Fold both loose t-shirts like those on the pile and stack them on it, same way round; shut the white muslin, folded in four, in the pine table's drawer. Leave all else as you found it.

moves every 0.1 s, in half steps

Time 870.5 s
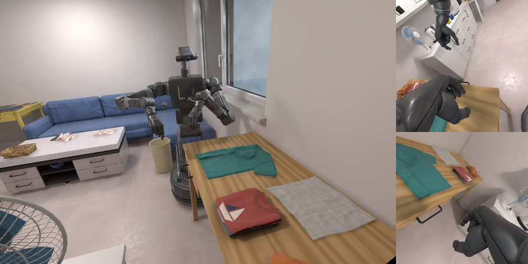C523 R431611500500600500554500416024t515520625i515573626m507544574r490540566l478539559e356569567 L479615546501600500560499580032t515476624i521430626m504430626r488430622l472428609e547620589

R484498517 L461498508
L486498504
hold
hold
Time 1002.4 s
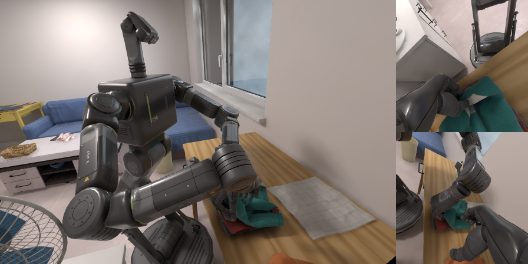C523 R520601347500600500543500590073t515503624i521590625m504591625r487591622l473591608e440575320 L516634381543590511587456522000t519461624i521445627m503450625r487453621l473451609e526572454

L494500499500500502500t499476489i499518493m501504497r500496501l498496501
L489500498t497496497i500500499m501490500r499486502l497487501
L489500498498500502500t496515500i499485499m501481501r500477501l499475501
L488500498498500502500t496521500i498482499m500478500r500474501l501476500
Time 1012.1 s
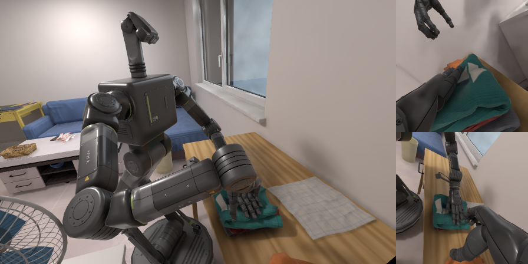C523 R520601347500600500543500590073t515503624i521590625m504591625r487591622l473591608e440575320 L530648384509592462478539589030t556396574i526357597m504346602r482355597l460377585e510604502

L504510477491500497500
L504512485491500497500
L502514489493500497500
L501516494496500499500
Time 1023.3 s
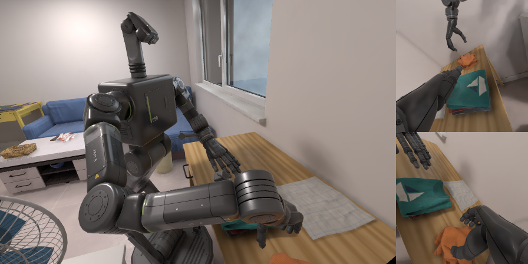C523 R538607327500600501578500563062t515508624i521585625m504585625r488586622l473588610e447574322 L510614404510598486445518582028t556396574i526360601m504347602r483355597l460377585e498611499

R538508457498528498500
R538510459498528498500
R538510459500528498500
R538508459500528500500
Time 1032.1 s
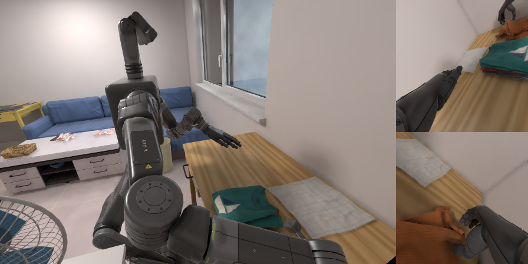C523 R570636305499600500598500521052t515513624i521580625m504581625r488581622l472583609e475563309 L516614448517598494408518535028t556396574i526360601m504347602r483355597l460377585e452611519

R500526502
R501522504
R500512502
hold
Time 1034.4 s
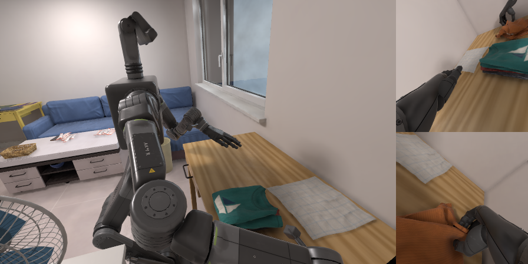C523 R571641305500600500598500521031t515523624i521568625m504569625r488569622l472570609e476567310 L516614448517598494408518535028t556396574i526360601m504347602r483355597l460377585e452611519

Rt500505500i500495500m500495500r500495500l501495500
Rt500505500i500495500r500495500l501495500
Rt500505500i500494500m500496500r500495500l500495500
Rt500505500i500494500m500495500r500495500l500495500
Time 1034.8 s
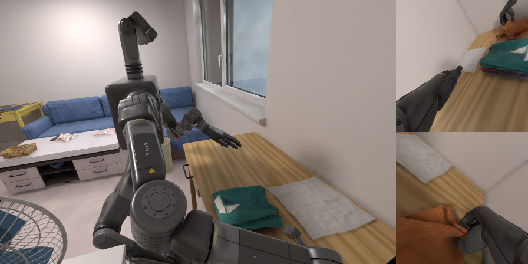C523 R571641305500600500598500521020t515528625i521562626m504564625r488562622l472564609e476567310 L516614448517598494408518535028t556396574i526360601m504347602r483355597l460377585e452611519

Rt500505500i500494500r500495500l500495500
Rt500505500i500494500m500495500r500495500l500495500
Rt500505500i500494500m500495500r500495500l500495500
Rt500506500i500494500m500495500r500494500l500495500
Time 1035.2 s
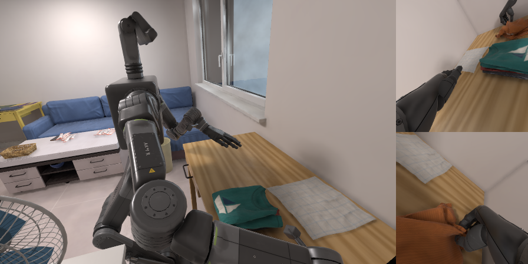C523 R571641305500600500598500521009t515533625i521555626m504558625r488556622l472558609e476567310 L516614448517598494408518535028t556396574i526360601m504347602r483355597l460377585e452611519

Rt500506500i500493499m500495500r500494500l500495500
Rt500506499i500492498m500495500r500494500l500495500
Rt500507499m500495500r500494500l500495500
Rt500503499m500494500l500495500
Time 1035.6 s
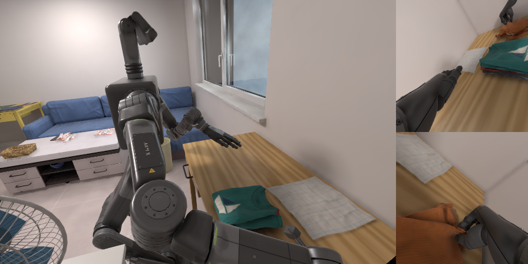C523 R571641305500600500598500521003t515535625i522552626m504554626r487549622l472552609e476567310 L516614448517598494408518535028t556396574i526360601m504347602r483355597l460377585e452611519

Ri499497499m500494499
Rm500493499
Rt501516495i499492497m500496497
Rt503528490i499486494m501494496
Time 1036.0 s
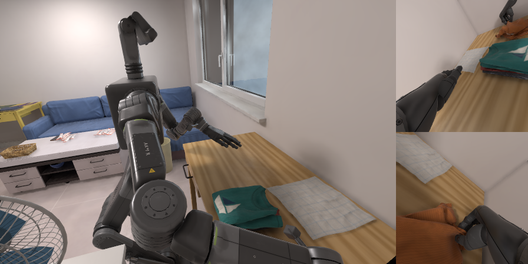C523 R571641305500600500598500521002t515534625i521552626m504551626r488548622l472549609e476567310 L516614448517598494408518535028t556396574i526360601m504347602r483355597l460377585e452611519

Rt504537483i498481491m501492494
Rt504535484
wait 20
R499484504500500498500
R495468507499500496500
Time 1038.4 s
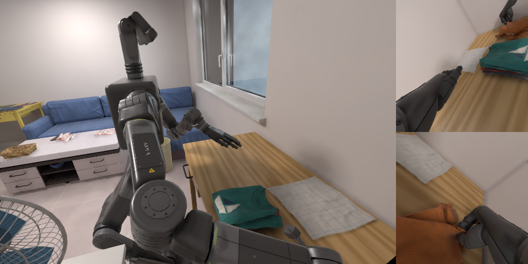C523 R571640305500600500598500521001t515537625i522552626m504553626r488548622l472549609e475566310 L516614448517598494408518535028t556396574i526360601m504347602r483355597l460377585e452611519

R493456507499500494500
R491450509501500494500
R491444509503500493500
R491440509503500493500
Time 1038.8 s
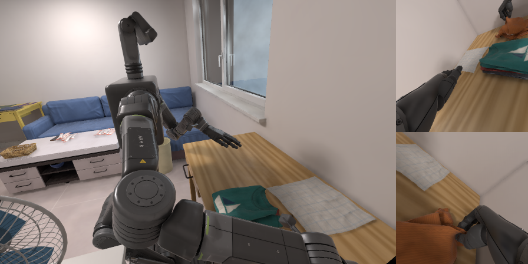C523 R569630307505600501598495521001t515537625i522552626m504553626r488548622l472549609e472556306 L516614448517598494408518535028t556396574i526360601m504347602r483355597l460377585e452611519

R490438512501500494500
R490436516503500491500
R491436520503498491500e514376500 Le502500500
R490436516503500491500e505402505
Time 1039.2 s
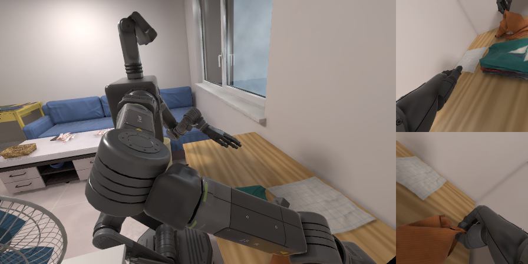C523 R567618309510599502597490522001t515537625i522552626m504553626r488548622l472549609e472534304 L516614448517598494408518535028t556396574i526360601m504347602r483355597l460377585e452611519

R488436512502502489500
R486436512502502489500
R486440514502500489500
R486442514503500491500
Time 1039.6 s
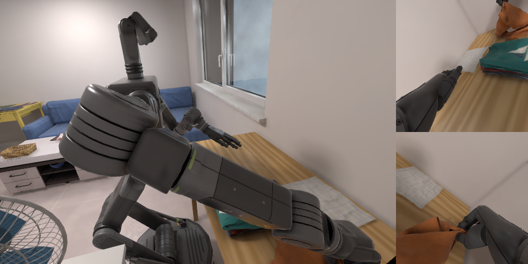C523 R565605312518598503596482520001t515537625i522552626m504553626r488548622l472549609e468521304 L516614448517598494408518535028t556396574i526360601m504347602r483355597l460377585e453611519

R486448514503500491500e467482497
R488454514503500491500e465490496
R492460513503500491500e471496497
R494466511501500494500e475496498
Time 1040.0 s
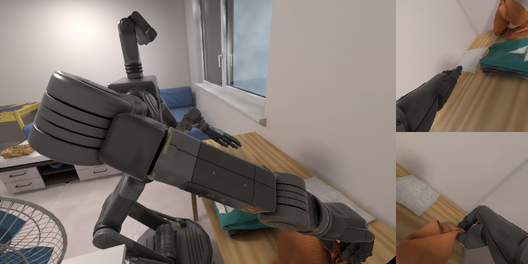C523 R563596314524597505595475520001t515537625i522552626m504553626r488548622l472549609e461517304 L516614448517598494408518535028t556396574i526360601m504347602r483355597l460377585e452611519

R495480509
R499490506
hold
R502498502
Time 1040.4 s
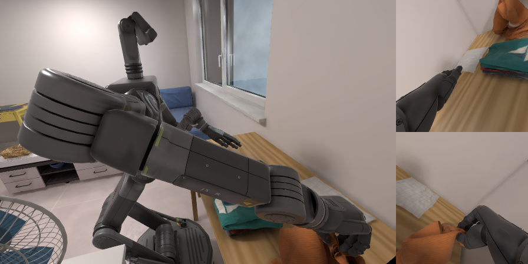C523 R562593315525597505595474520001t515537625i522552626m504553626r488548622l472549609e459517304 L516614448517598494408518535028t556396574i526360601m504347602r483355597l460377585e453611519

hold
hold
hold
hold
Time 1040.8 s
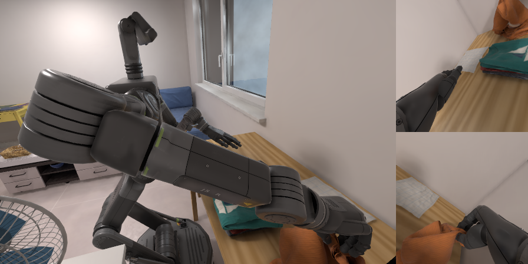C523 R562594315525597505595474520001t515537625i522552626m504553626r488548622l472549609e459517304 L516614448517598494408518535028t556396574i526360601m504347602r483355597l460377585e453611519

hold
hold
hold
hold
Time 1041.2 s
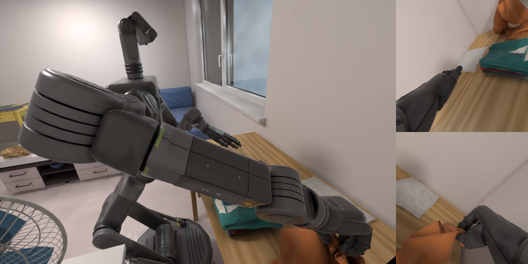C523 R562594315525597505595474520001t515537625i522552626m504553626r488548622l472549609e459517304 L516614448517598494408518535028t556396574i526360601m504347602r483355597l460377585e453611519

hold
hold
hold
hold
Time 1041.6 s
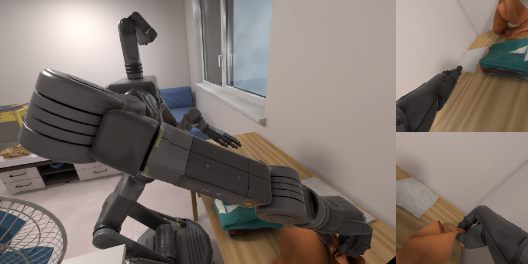C523 R562594315525597505595474520001t515537625i522552626m504553626r488548622l472549609e459517304 L516614448517598494408518535028t556396574i526360601m504347602r483355597l460377585e453611519

Re493516495
hold
Re487528492
hold
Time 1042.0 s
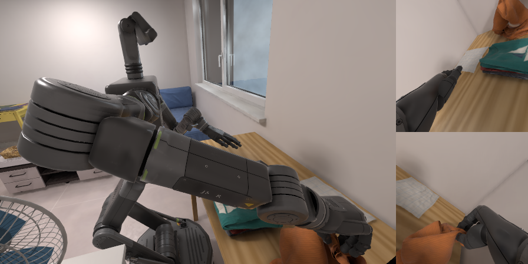C523 R562594315525597505595474520001t515537625i522552626m504553626r488548622l472549609e458520303 L516614448517598494408518535028t556396574i526360601m504347602r483355597l460377585e453611519

Re491528493
Re489530494
Re489532494
Re493528495
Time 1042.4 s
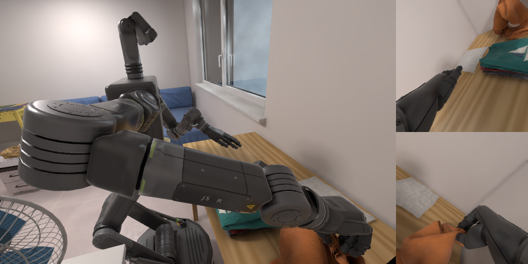C523 R562594315525597505595474520001t515537625i522552626m504553626r488548622l472549609e456525302 L516614448517598494408518535028t556396574i526360601m504347602r483355597l460377585e453611519

Re491528495
Re489530496
hold
Re491526497
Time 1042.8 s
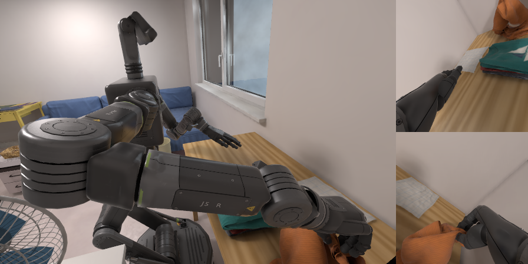C523 R562593315525597505594474520001t515537625i522552626m504553626r488548622l472549609e454530301 L516614448517598494408518535028t556396574i526360601m504347602r483355597l460377585e452611519

Re491530497
Re491530497
Re498526498
Re498524498
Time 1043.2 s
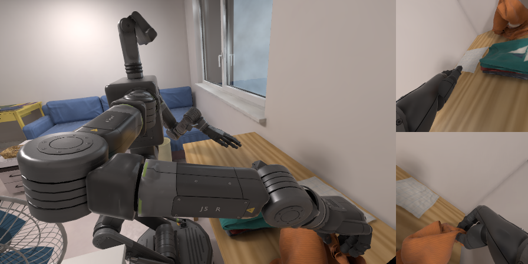C523 R562593315525597505595474520001t515537625i522552626m504553626r488548622l472549609e452536301 L516613448517598494408518535028t556396574i526360601m504347602r483355597l460377585e452611519

Re496528499
Re494530501 Le505504495
Re496532501 Le503500495
Re496528503
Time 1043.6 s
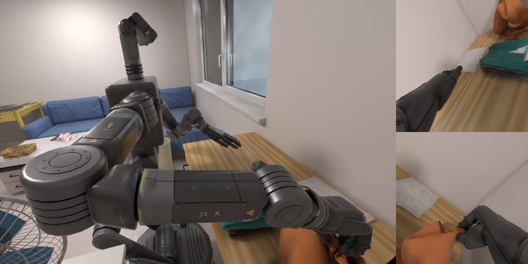C523 R562593315525597505595474520001t515537625i522552626m504553626r488548622l472549609e451542301 L516613448517598494408518535028t556396574i526360601m504347602r483355597l460377585e453612519

Re496530503
Re494534503
Re497540505
Re501542506
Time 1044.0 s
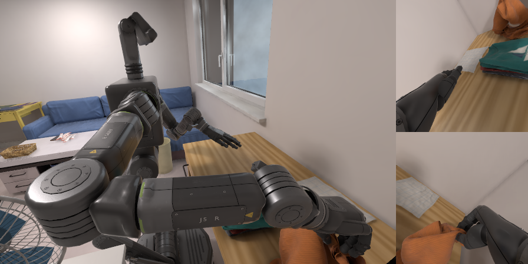C523 R562594315525597505595474520001t515537625i522552626m504553626r488548622l472549609e450549301 L516614448517598494408518535028t556396574i526360601m504347602r483355597l460377585e453611519

Re499538506
Re499542508
Re502550512
Re504552514
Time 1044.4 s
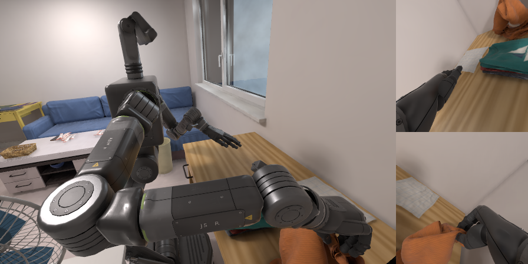C523 R562593315525597505595474520001t515537625i522552626m504553626r488548622l472549609e450558303 L516613448517598494408518535028t556396574i526360601m504347602r483355597l460377585e452611519

Re507558517
Re509558519
hold
Re505518507
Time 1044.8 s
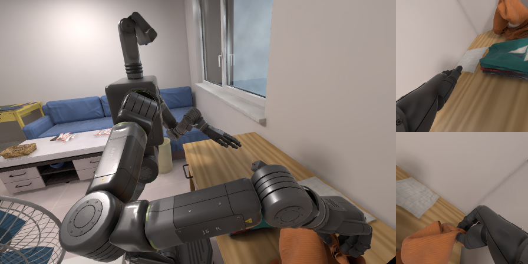C523 R562594315525597505595474520001t515537625i522552626m504553626r488548622l472549609e452568306 L516614448517598494408518535028t556396574i526360601m504347602r483355597l460377585e453611519

hold
hold
hold
hold
hold
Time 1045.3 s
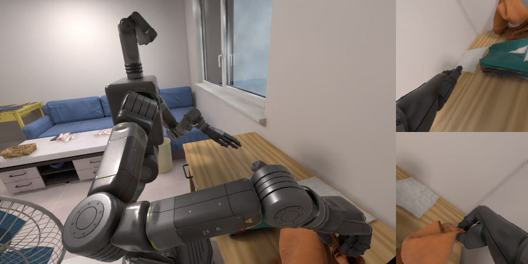C523 R562594315525597505595474520001t515537625i522552626m504553626r488548622l472549609e452569307 L516614448517598494408518535028t556396574i526360601m504347602r483355597l460377585e452611519

hold
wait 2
R502496502
R502494500500502498500
R501492496502504498500e496496499
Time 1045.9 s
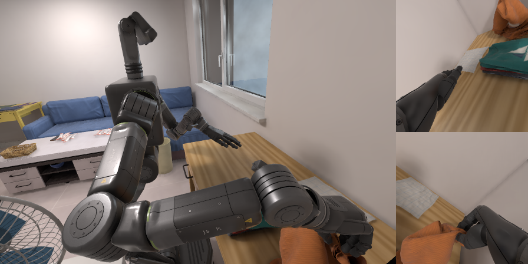C523 R562593314526596505595474519001t515537625i522552626m504553626r488548622l472549609e452569307 L516614448517598494408518535028t556396574i526360601m504347602r483355597l460377585e452611519

R500488490501508496500e491490495
R502482486501510496500e491484493
R501476484501512494500e489482494
R503470481501514492500e487476492
